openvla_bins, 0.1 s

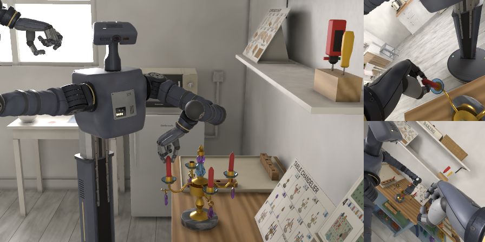R -427 -221 1331, 31 88 35, 90 -39 18, 13, tips 18 27 107, 18 67 108, 6 43 74, -10 40 66, -22 39 60. L -51 148 1558, 3 96 27, 100 -5 4, 6, tips 16 -33 124, 15 -61 125, 7 -45 63, -10 -43 56, -22 -42 51. Base. Camera 829, 1 -96 -26

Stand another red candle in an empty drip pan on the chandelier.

128 128 128 128 128 128 35 128 128 128 128 128 128 128 128 128 128 128 128 128 128 128 128 131 129 128 128 128 0 128 130 129 128 127 129 128 128 128 128 128 128 128 128 128 128 128 128
